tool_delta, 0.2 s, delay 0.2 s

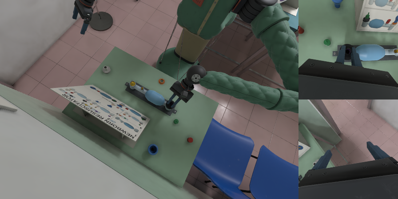R -362 651 641, -54 79 -30, -49 0 87, 110. L 167 731 204, -42 78 -46, -74 0 67, 18. Base. Camera 1630, 6 95 29, 100 -6 0

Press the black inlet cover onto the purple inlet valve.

R500500500 L497500504500500500482
